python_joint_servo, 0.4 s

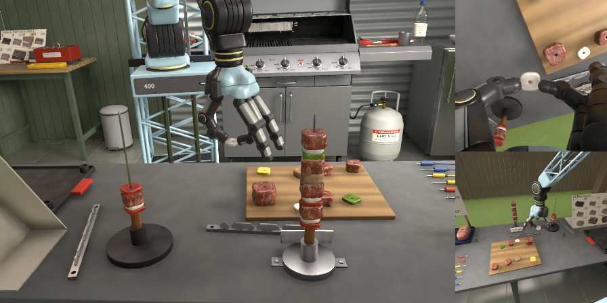R joints -10 32 11 105 -8 44 -33, 669 208 964, 0 1 -100, 53 85 1, 26, tips 0 -28 158, 30 102 173, 0 21 160, -30 98 175. Torso joints 501. Base. Camera 1487 181 1278, -92 1 -38, 3 100 -5
arm.servo_j([-0.174, 0.552, 0.195, 1.838, -0.132, 0.764, -0.577])
arm.gripper.move(0.026)
arm.move_thumb(0.000, -0.028, 0.158)
arm.move_index(0.030, 0.102, 0.173)
arm.move_middle(0.000, 0.021, 0.160)
arm.move_ring(-0.030, 0.098, 0.175)
torso.move(0.501)
base.move(0.000, 0.000, 0.000)

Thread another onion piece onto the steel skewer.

arm.servo_j([-0.068, 0.517, 0.168, 1.691, -0.094, 0.941, -0.626])
arm.gripper.move(0.011)
arm.move_thumb(0.000, -0.023, 0.156)
arm.move_index(0.030, 0.098, 0.175)
arm.move_middle(0.000, 0.014, 0.157)
